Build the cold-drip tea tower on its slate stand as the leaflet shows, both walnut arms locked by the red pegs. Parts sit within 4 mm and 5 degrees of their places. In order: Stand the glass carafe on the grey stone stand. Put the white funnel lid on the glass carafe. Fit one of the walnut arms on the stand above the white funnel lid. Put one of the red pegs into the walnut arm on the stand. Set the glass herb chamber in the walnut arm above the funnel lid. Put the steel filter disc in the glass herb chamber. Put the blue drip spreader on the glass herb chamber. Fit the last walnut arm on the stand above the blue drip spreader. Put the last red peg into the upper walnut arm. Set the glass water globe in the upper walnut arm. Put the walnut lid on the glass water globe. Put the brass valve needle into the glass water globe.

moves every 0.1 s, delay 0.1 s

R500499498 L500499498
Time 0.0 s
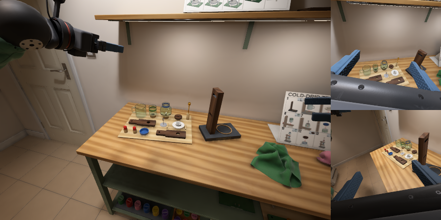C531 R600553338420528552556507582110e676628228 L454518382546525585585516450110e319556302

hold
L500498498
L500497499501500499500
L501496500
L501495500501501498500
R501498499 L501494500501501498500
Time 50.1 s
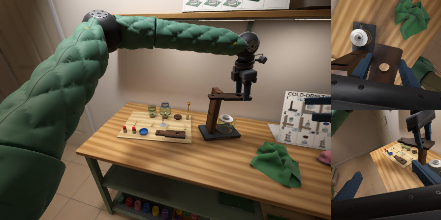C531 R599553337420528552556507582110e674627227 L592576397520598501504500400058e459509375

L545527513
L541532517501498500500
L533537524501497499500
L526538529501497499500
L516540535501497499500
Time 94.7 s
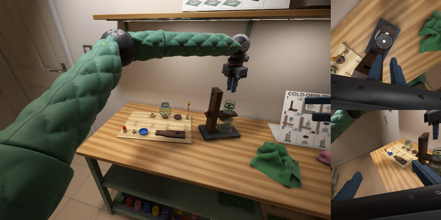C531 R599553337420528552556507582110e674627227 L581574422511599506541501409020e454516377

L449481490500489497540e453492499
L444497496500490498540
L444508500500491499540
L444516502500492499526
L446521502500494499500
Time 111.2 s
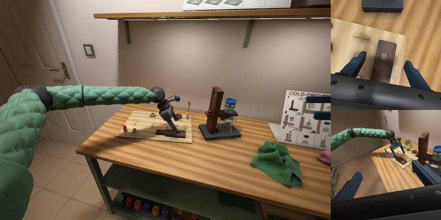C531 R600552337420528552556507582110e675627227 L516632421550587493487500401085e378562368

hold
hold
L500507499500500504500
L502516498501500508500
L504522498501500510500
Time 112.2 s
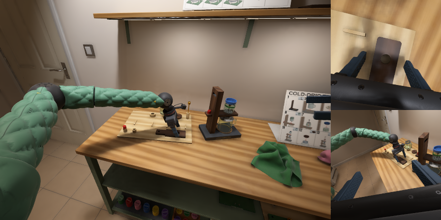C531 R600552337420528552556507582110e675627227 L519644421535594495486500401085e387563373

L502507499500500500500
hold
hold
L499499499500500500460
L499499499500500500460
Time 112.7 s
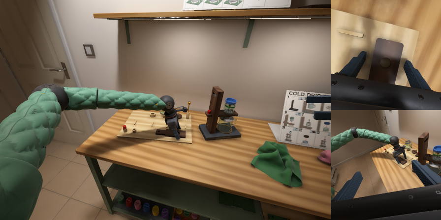C531 R600552337420528552556507582110e675627227 L520648420534594495486500401085e389564374

L499499499500500500460
L499498499500500500460
L499498499500500500490
L499498499500500500490
L499499500500500500490
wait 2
L499498499
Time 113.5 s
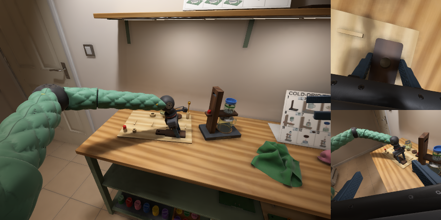C531 R600552337420528552556507582110e675627227 L520648420534594495486500401058e389564374

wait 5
L499499499
hold
hold
hold
L499488500e504494502
L499476499
L503461495
L508454489
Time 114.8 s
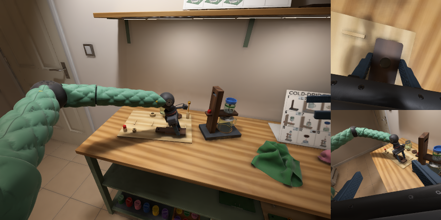C531 R600552337420528552556507582110e675627227 L520642420534594495487500401058e388561374

L515450484500499500500
L520450481e513480505
L525452479500498500500e517478506
L528454479500497500500e521477507
L532458478500497500500
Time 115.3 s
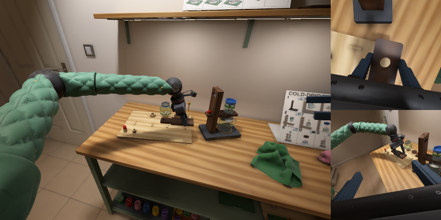C531 R600552337420528552556507582110e675626227 L530618412534594496489500401058e391550374

L535459479500497500500
L538463479500497500500
L540465480500497500500
L544466480500497500500e544483510
L545470481500497500500e546483509
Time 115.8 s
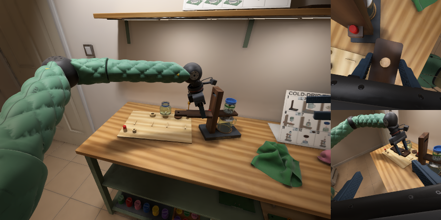C531 R600552337420528552556507582110e675627227 L549599402534594498495500400058e405540378

L547473484500498499500e549485508
L548477486500498499500e551489507
L551480488500497499500e555491506
L552482491500497500500e556491504
L553485495500497500500
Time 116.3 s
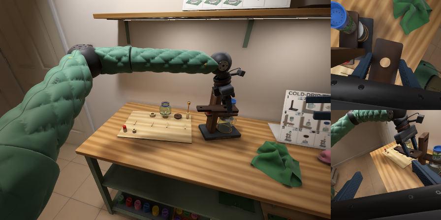C531 R600552337420528552556507582110e675627227 L578587394534594500500500400058e433530382

L553488498501497500500
L554492504501496499500
L553494510501496499500
L549498520500496499500
L545500529500497499500
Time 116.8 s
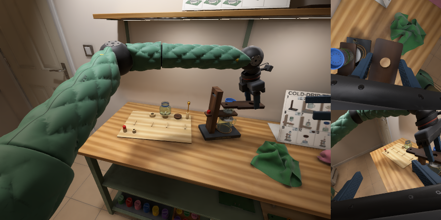C531 R599552337420528552556507582110e674627227 L605584398534594502506500400058e460529381

L533501540500496500500e551514494
L521501549501496500500e541512493
L506500555501497499500
L495500555501498499500
L487498546
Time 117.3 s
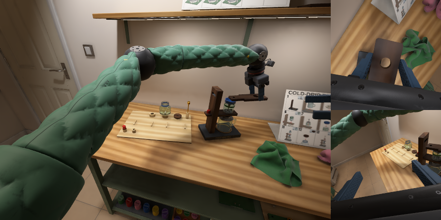C531 R599552337420528552556507582110e674626228 L615585419534594503511499401058e474532379

L486497535
L491497518
L496498505
hold
hold
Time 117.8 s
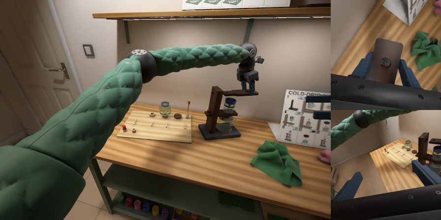C531 R599552337420528552556507582110e674626227 L612584431534594504511500401058e476535379

L498498500
hold
L495498499
L489498498
L485498499
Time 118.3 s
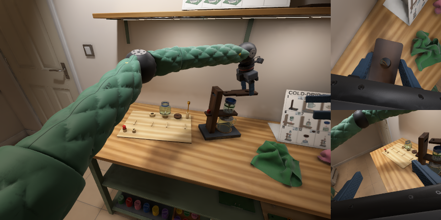C531 R599552337420528552556507582110e674626227 L611584431534594504511500401058e475535379

L485498499
L488498498
L490498498
L492498498
hold
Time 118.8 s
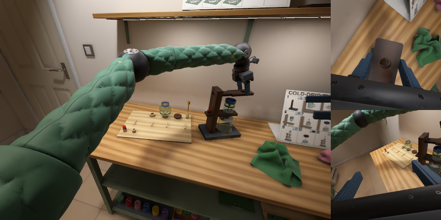C531 R599552337420528552556507582110e674626227 L606584431534594504512500401058e468534380

hold
hold
hold
L488498498
L477498497
L469497496
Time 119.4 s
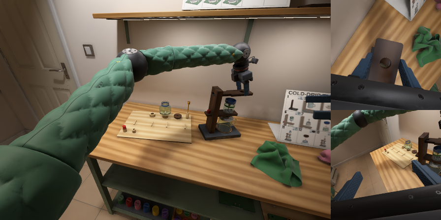C531 R599552337420528552556507582110e674626227 L604585430534594504512500401058e466534381

L470498496
L476498496
L483498497
L491498498
L496498499500500500517
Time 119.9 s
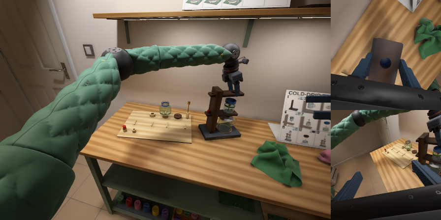C531 R599552337420528552556507582110e675626227 L592584429534594504512500401058e453534382

L497499499
hold
hold
hold
hold
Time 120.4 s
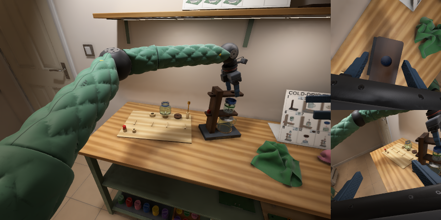C531 R599552337420528552556507582110e675626227 L591584429534594504512500401075e453534382

hold
hold
L494486499
L487474498
L475465498
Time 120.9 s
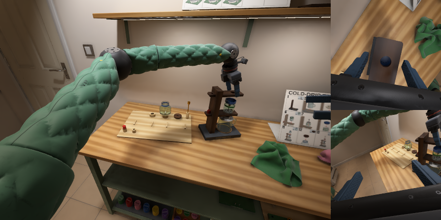C531 R599552337420528552556507582110e674626227 L590581429534594504512500401075e451531382

L463467498e476487498
L452474499
L445485499500500500473
L444498499500499500500
L443503500500498500500
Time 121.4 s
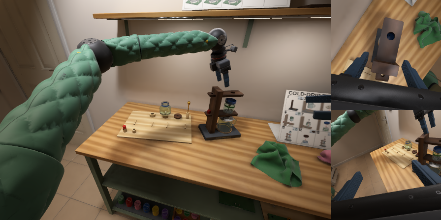C531 R599552337420528552556507582110e675627227 L569570428534594505512501401063e429527381

L444508500499494500500
L444512500499489501500e456506493
L444515500500486501500e457504491
L444516500500485500500e458506490
L445518500500484500500e458511489
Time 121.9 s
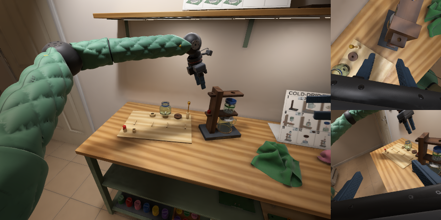C531 R600552337420528552556507582110e675627227 L544575429533594509525500403048e408528377

L446519500500484500500e460511488
L447521499500485500500e463510487
L446522499499485500500e462511485
L446523498499485500500e462513484
L448522498500485500500e465513484
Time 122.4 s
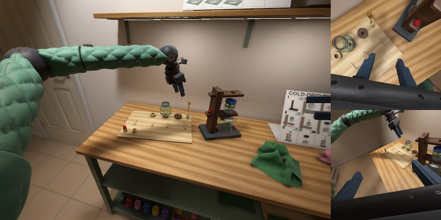C531 R600552337420528552556507582110e675627227 L517586429529594518551500414048e384532368

L447523498500485500500e466514483
L446524498500484500500e467515482
L447524498500484500500e468515481
L448524497500484501500e471513481
L448524496500485501500
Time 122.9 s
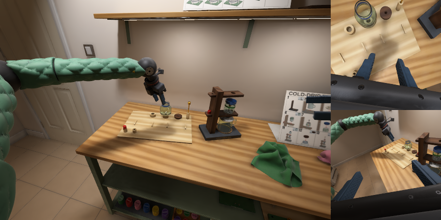C531 R600552337420528552556507582110e676627227 L488600428523594526574500433048e361540355

L449524496500485500500
L449524495500485500500
L449524495500486500500
L450524495500486500500e477512478
L450524495500487500500e478510477
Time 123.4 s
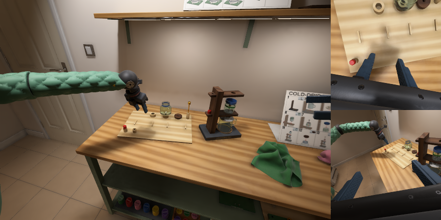C531 R600552337420528552556507582110e676627227 L462613426516594531589500455048e345548341

L449523494500489500500
L450523494500491500500
L459519495
L469515496500497501500
L484507497
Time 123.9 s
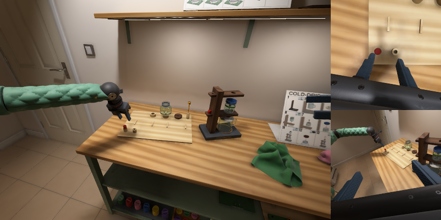C531 R600552338420528552556507582110e676627228 L439624424511594533595500469048e333554328

L495501499
L501498499
hold
hold
hold
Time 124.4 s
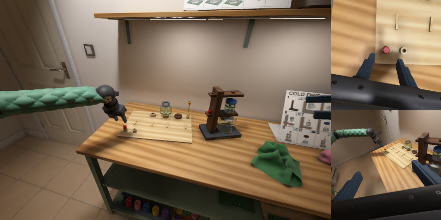C531 R600552338420528552556507582110e676627228 L436626424510594533595500470048e333555327

L501497499
hold
hold
hold
L503511502
L504523506
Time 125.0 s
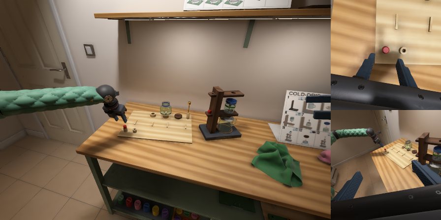C531 R600552338420528552556507582110e676627228 L436626424510594533595500470048e333555327

L504529508e511501516
L503526508e512500516
L503520506
L503516505
L502507502
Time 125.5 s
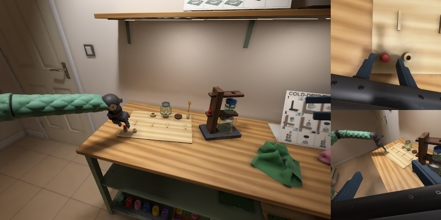C531 R600552338420528552556507582110e676627227 L438640428510594533595500470048e337556332

L501502500
hold
L500498499500500500460
L500498499500500500460
L500498499500500500460
L500498499500500500460
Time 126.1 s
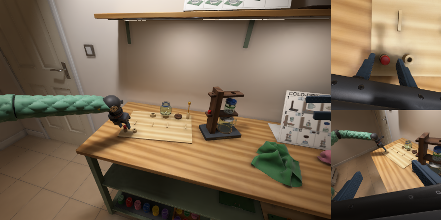C531 R600552338420528552556507582110e676627228 L438641429510594533595500470034e337556333

L500498499500500500477
hold
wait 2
L501488498
L501477498
L502469499500501500500
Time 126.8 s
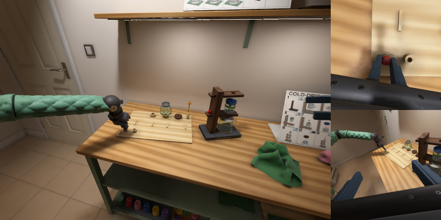C531 R600552338420528552556507582110e676627227 L438640429510594533595500470019e337556333

L505470498500503500500
L518468498500508500500
L531467497500513500500e513488516
L542467497500515500500e521485524
L548468496500516500500e524486527
